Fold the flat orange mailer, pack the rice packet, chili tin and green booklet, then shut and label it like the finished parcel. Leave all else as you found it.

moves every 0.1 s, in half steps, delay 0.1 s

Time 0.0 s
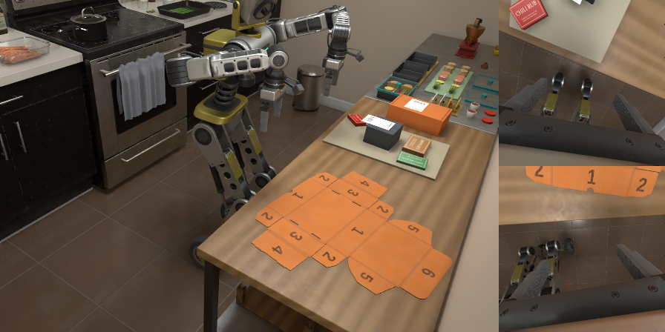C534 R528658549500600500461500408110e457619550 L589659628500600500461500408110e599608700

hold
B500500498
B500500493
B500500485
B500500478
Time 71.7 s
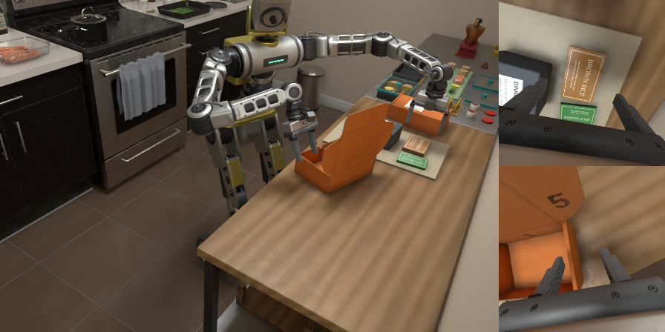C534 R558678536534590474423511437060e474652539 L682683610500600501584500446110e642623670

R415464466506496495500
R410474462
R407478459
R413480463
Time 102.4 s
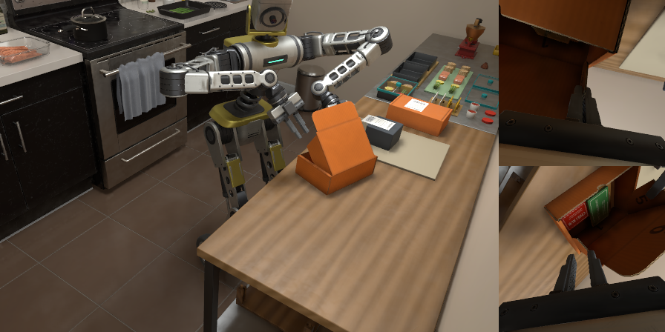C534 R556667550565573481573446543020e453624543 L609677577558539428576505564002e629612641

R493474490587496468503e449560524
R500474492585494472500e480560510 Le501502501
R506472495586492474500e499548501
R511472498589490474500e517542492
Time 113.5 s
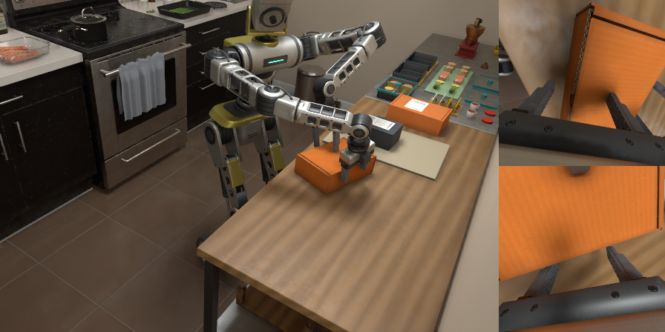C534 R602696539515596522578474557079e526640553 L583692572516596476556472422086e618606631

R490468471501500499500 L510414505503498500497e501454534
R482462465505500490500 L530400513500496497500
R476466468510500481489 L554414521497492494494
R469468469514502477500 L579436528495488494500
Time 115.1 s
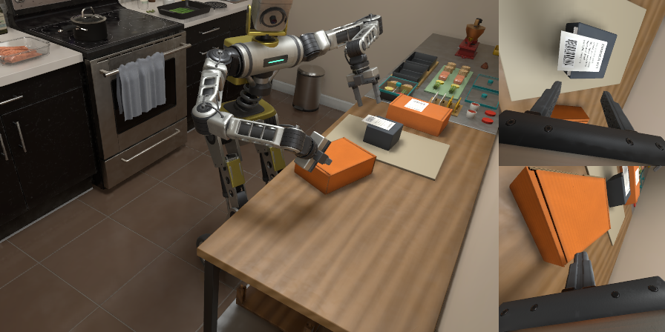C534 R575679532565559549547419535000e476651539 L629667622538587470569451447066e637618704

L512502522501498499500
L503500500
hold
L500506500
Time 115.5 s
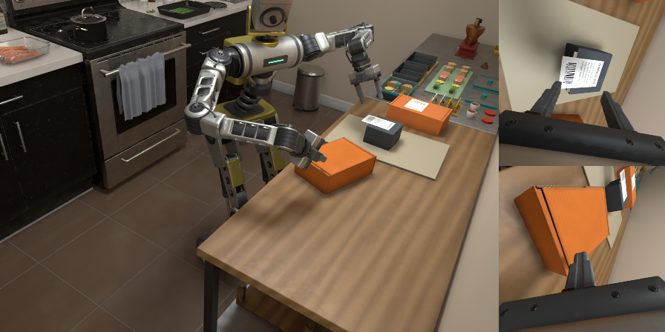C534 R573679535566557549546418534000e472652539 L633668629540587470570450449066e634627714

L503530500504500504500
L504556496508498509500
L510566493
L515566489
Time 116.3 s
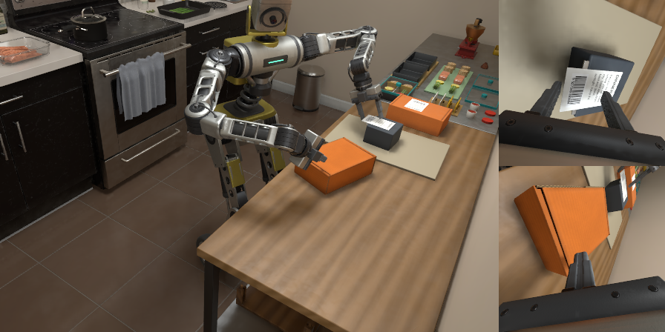C534 R573679535566557549546418534000e472652539 L637687626538588473571453448066e637630710

L500482500
L499486501500500500480
L496488501
L494486503499500499475
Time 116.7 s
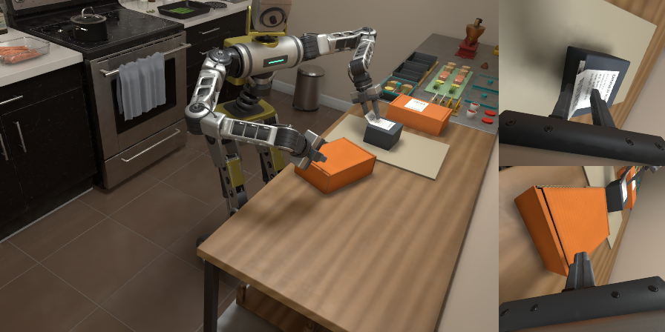C534 R573680535566557549546418534000e472652539 L637686626540587471570450449025e636631710

L488494508
L485502511
L488506511
hold
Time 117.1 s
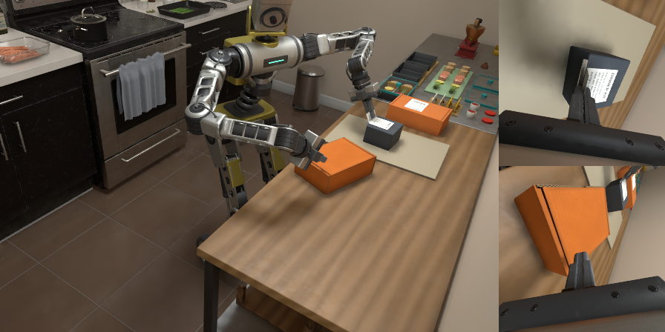C534 R573680535566557549546418534000e472652539 L635685627541586470570450449000e636631712

L499502501
L500500500
L500488500
L503470497
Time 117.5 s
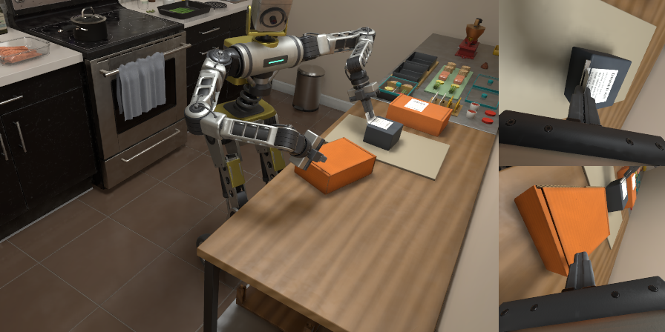C534 R573680535566557549546418534000e472652539 L635685627541586470570450449000e636631712

L507448496
L509430492
L511408485
L510398475
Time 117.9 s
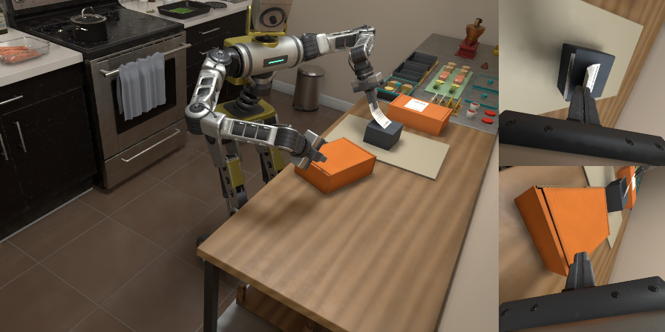C534 R573680535566557549546418534000e472652539 L637672626541587470570450449000e636629712

L489414448500504500500e513436443
L462442421500508500500e515422414
L444472405500512500500e509426393
L435492400501514501500e502438385
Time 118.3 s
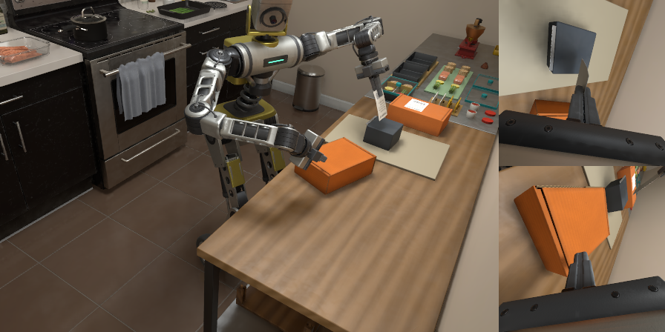C534 R573679536566557549546418534000e472652540 L634657616540587469568450447000e638617700

L433500399500514500500e494450382
L431502398499512501500e485460384
L432502400499512501500e476468387
L432500400500514500500e469474391
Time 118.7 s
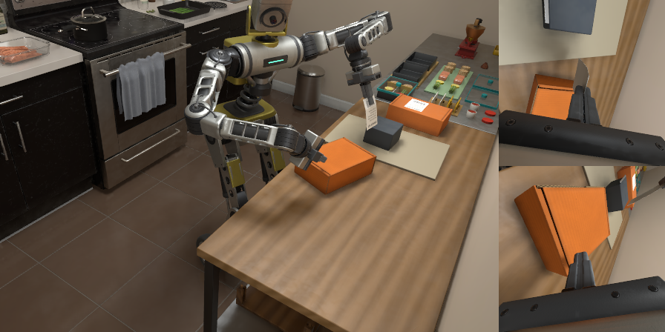C534 R573680535566557549546418534000e472652539 L618656592536587466563451440000e637605674

L433504399499514499500
L433510399497514500500
L435518400497514500500
L436526402497514500500
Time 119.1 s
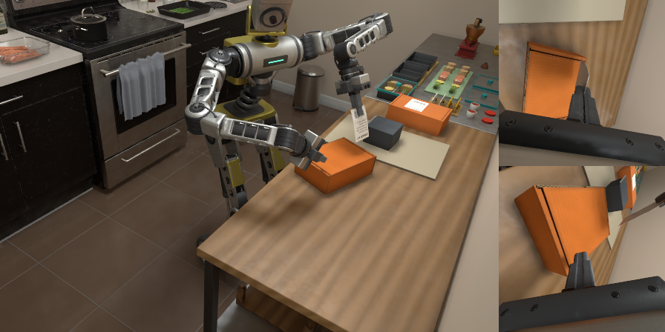C534 R573680535566557549546418534000e472652539 L603657570532587462556450434000e629601651

L435532403499510501500
L441532410
L463520444499502499500e459510451
hold
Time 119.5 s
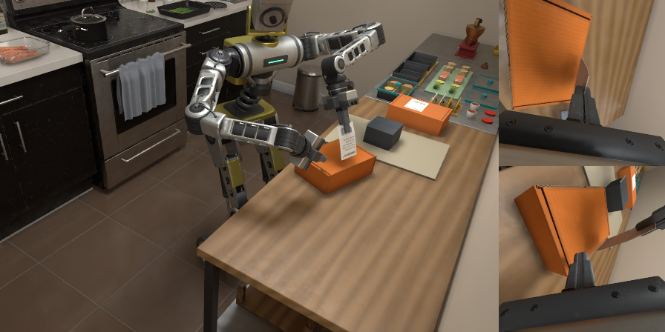C534 R573680535566557549546418534000e472652539 L590664550530587461553451431000e618606631

L504498499
hold
R500504500 L501504499
R501528499 L503518500
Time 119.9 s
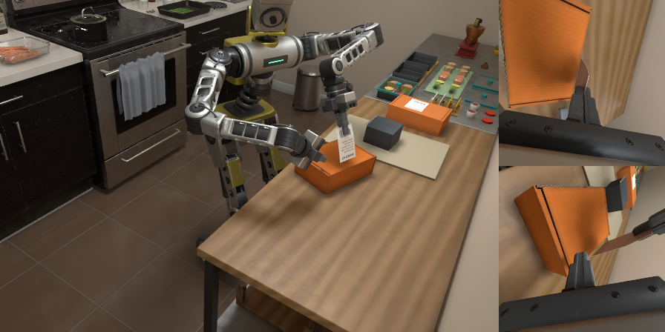C534 R573680535566557549546418534000e472652540 L590664549530587460552450431000e616605629

R501552499 L501534501
R500552500 L495538510
R500536500 L486534518
R500520500 L483528523
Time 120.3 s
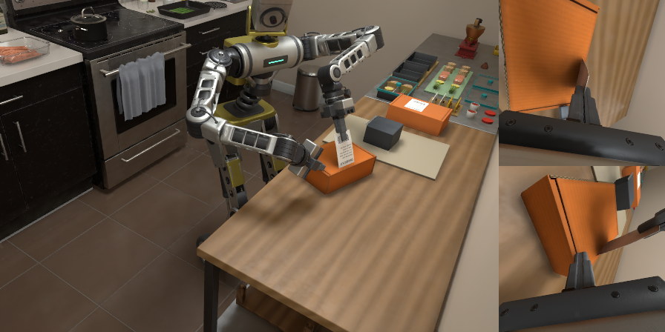C534 R573687535566557549545418534000e472655540 L589670551530587460552450431000e617608628

R500520500 L482528524
L483530523
L485532522
L486536518
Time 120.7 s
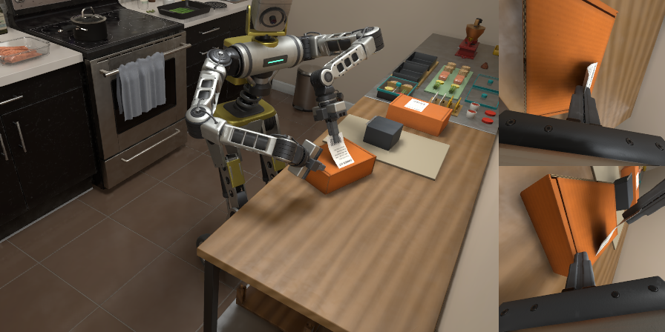C534 R573688535567556549544417534000e472656540 L585676556530586460552450431000e617609628

L488538513
L491538511
L494538508500500500510
L497524503
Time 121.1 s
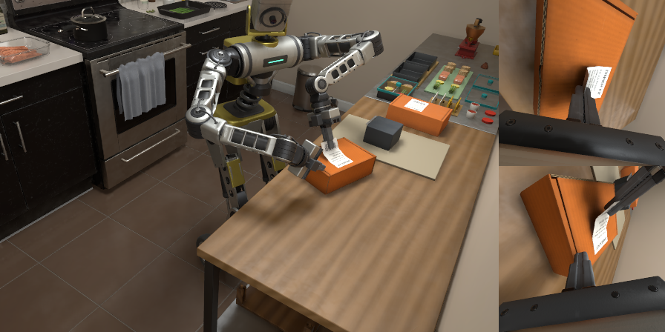C534 R573688535567556549544417534000e472656540 L583684560530586460552450431005e617612626

L500508500
hold
L501500499501500501518
L503496495
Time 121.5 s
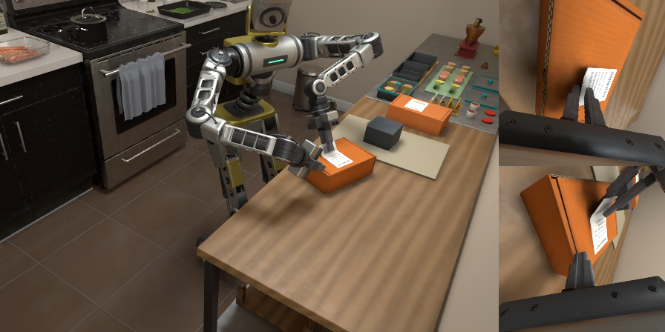C534 R573688535567556549544417534000e472656540 L582686560530586460552450431025e617614626

L506492492500500500518
L505490493
L500494500500500500504
L492496509
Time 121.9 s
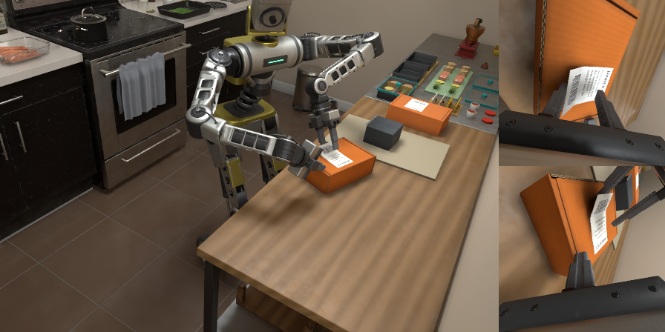C534 R573688535567556549544417534000e472656540 L583685559530586460552450431046e617613626

L485500519
L482500524e496486501
L480498526500500500474
L485496522
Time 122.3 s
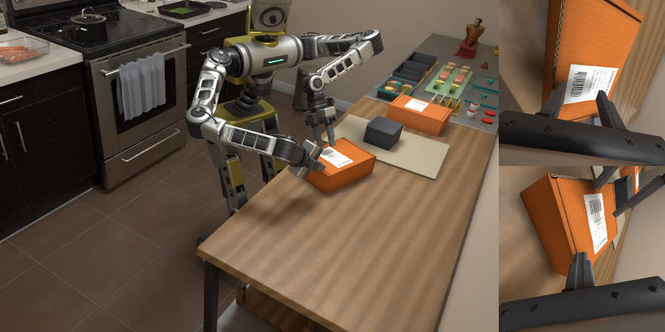C534 R573688535567556549544417534000e472656541 L580684564530586460552450431047e617611626

L491496511501500501468
L500506500
L506518492
L508524491
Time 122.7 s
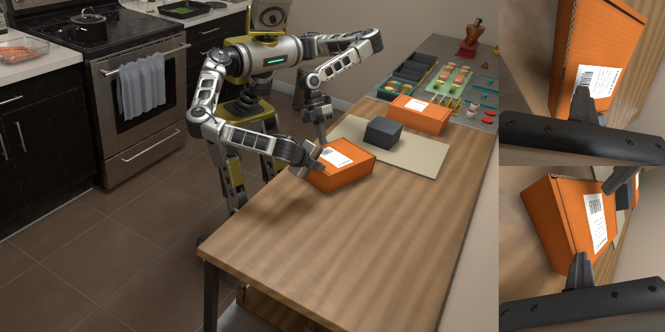C534 R573688535567556549544417534000e472656541 L578684566530587460552450431000e617610627

L506522492
L503516495
L506512492
L514506480
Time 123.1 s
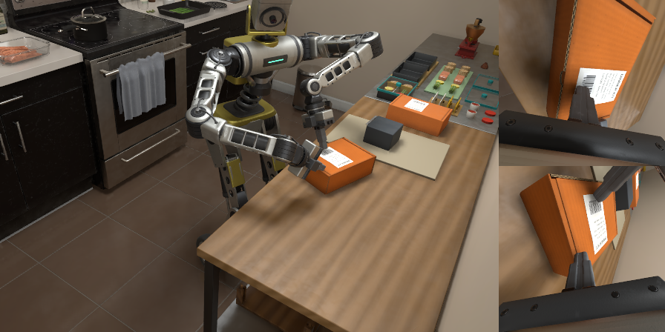C534 R573688535567556549544417534000e472656541 L579688565530587460552450431000e617613626

L524502467
L529502461
L529502461
L529500461
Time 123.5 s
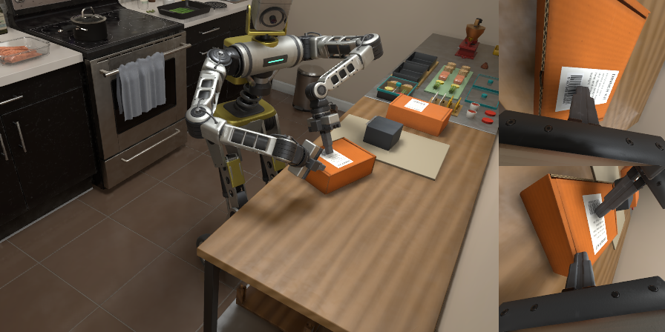C534 R573688535567556549544417534000e472656541 L584689558530587460552450431000e617615625

L529500461
L529502461
L529502461
L529500461
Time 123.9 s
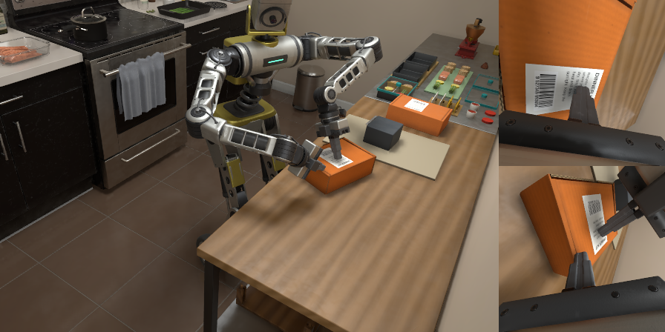C534 R573688535567556549544417534000e472656541 L590688550530587460552450431000e617617624

L526500463
L517502477
hold
hold
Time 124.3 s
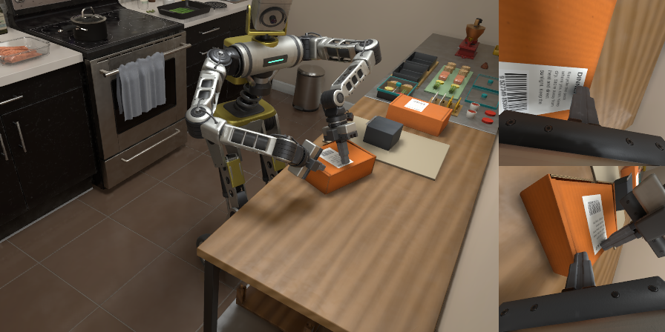C534 R573688535567556549544417534000e472656541 L594688544530587460552450431000e616619623

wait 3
L502504496
hold
hold
R499490499 L502470496500500500511
R494462500500500506522 L501436501500500500538
R475444496495500507500 L502412523e508446527
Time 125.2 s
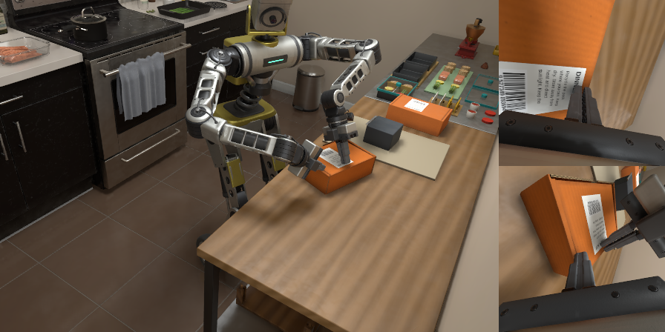C534 R573687535566556549545417534000e472655540 L595686544530587460552450431011e616618623

R449444492491500511528 L502408544500500500528e516440542
R438450488489500512500 L503406551
R438452488491498514522 L504416550
R440450487491498514500 L504448531
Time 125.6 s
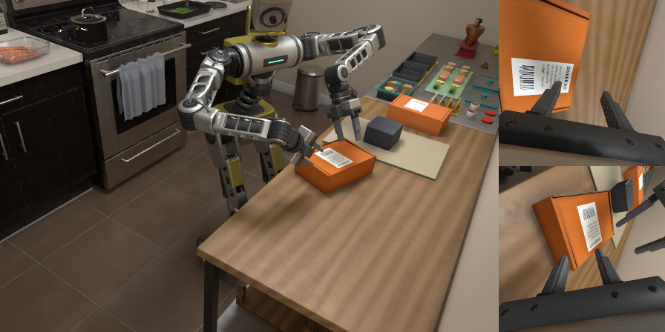C534 R566677534563562547550422537044e466648540 L595669550530587460552450431066e619606631

R443454487492500512500 L501482510
R464474492495500507500
R487492498
hold
